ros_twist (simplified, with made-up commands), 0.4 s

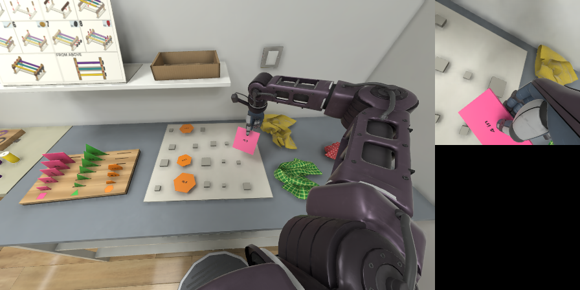R 453 -363 153, -31 33 -89, 61 -65 -45, 0, tips 13 36 103, 19 49 104, 5 46 105, -9 36 47, -19 35 43. Base. Head -28 47. Camera 119 -44 557, 60 -32 -73, -47 -88 0

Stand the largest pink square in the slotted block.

twist: {linear: {x: 0.001, y: 0.002, z: 0.001}, angular: {x: 0.00, y: 0.00, z: 0.00}}
gripper: {position: 0.001}
thumb: {thumb_x: -0.003, thumb_y: -0.002, thumb_z: 0.001}
index: {index_x: 0.000, index_y: 0.000, index_z: 0.000}
middle: {middle_x: 0.000, middle_y: 0.000, middle_z: 0.000}
ring: {ring_x: 0.000, ring_y: 0.000, ring_z: 0.000}
little: {little_x: 0.000, little_y: 0.000, little_z: 0.000}
cmd_vel: {linear: {x: 0.040, y: 0.125}, angular: {z: 0.000}}
head: {pan: 0.00, tilt: 0.00}
